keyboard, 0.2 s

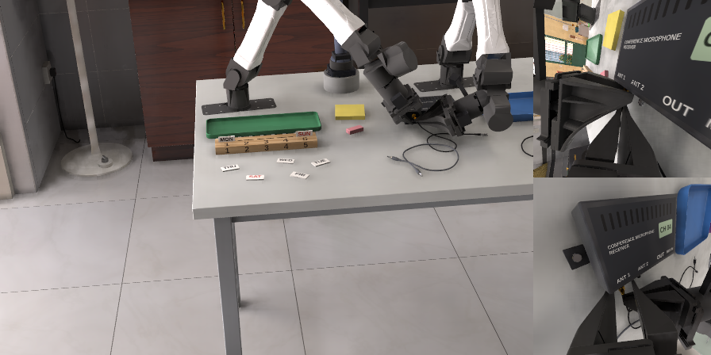R 332 820 1801, 59 80 1, 80 -59 5, 28. L 341 817 1777, -90 44 6, 44 90 4, 3. Camera 1624, -2 48 88, 100 5 0

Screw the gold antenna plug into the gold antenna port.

R> f2 s1 i1 l17 x4 L> x3
